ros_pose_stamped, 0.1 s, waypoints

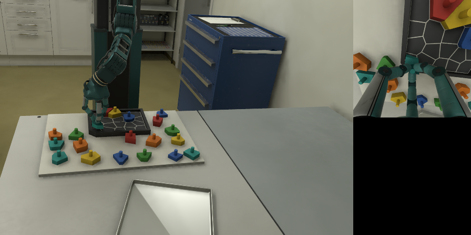R 324 -172 77, 0 0 -100, 47 88 0, 7, tips 0 -11 151, 11 6 151, -10 6 152. Base. Camera 1451 -353 691, -81 37 -46, 37 92 10
pose: {position: {x: 0.3237, y: -0.1722, z: 0.0770}, orientation: {x: 0.245, y: 0.970, z: 0.002, w: 0.002}}
gripper: {position: 0.0070}
thumb: {thumb_x: 0.0000, thumb_y: -0.0111, thumb_z: 0.1513}
index: {index_x: 0.0110, index_y: 0.0064, index_z: 0.1513}
middle: {middle_x: -0.0100, middle_y: 0.0058, middle_z: 0.1516}
base: {forward: 0.0000, left: 0.0000, turn_left: 0.000}

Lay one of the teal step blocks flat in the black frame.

pose: {position: {x: 0.3269, y: -0.1713, z: 0.0654}, orientation: {x: 0.228, y: 0.973, z: -0.016, w: -0.006}}
gripper: {position: 0.0000}
thumb: {thumb_x: 0.0000, thumb_y: 0.0016, thumb_z: 0.1444}
index: {index_x: -0.0059, index_y: -0.0036, index_z: 0.1404}
middle: {middle_x: 0.0067, middle_y: -0.0041, middle_z: 0.1407}
base: {forward: 0.0010, left: 0.0000, turn_left: 0.001}
